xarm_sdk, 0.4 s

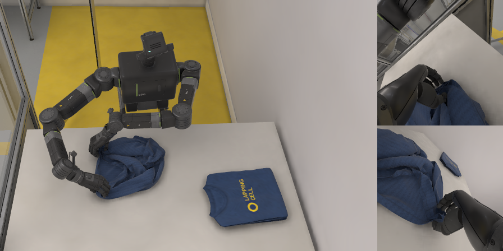R 576 -300 833, 8 16 -98, 18 97 18, 37, tips 15 21 125, 21 73 125, 4 72 125, -13 73 122, -28 75 109. L 350 -278 837, 3 10 -99, -4 99 10, 25, tips 15 -29 123, 21 -69 125, 4 -70 125, -13 -66 121, -27 -68 109. Base. Camera 1592 -225 2465, -62 19 -76, 21 98 8
right.set_servo_cartesian([576.3, -300.0, 833.2, 169.9, 3.0, 168.8])
right.set_gripper_position(324)
right.move_thumb(15.0, 20.9, 124.6)
right.move_index(21.0, 72.7, 125.1)
right.move_middle(4.0, 72.3, 125.2)
right.move_ring(-12.5, 72.6, 121.7)
right.move_little(-27.7, 75.2, 109.1)
left.set_servo_cartesian([350.1, -277.6, 836.9, 174.1, 2.1, -178.1])
left.set_gripper_position(224)
left.move_thumb(15.4, -28.8, 123.3)
left.move_index(21.3, -68.6, 125.1)
left.move_middle(4.1, -69.7, 124.9)
left.move_ring(-12.9, -66.1, 121.3)
left.move_little(-27.4, -68.1, 109.3)
base.move(0.0, 0.0, 0.0)

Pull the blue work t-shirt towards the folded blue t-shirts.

right.set_servo_cartesian([576.5, -301.8, 846.9, 170.2, 3.2, 168.2])
right.set_gripper_position(328)
right.move_thumb(15.0, 21.1, 124.6)
right.move_index(20.8, 73.2, 125.4)
right.move_middle(3.3, 72.7, 124.9)
left.set_servo_cartesian([349.1, -278.1, 873.5, 175.9, 2.0, -177.5])
left.set_gripper_position(324)
left.move_thumb(15.4, -20.8, 124.3)
left.move_index(21.3, -72.6, 125.1)
left.move_middle(4.1, -72.7, 124.9)
left.move_ring(-12.9, -73.1, 121.3)
left.move_little(-27.4, -75.1, 109.3)
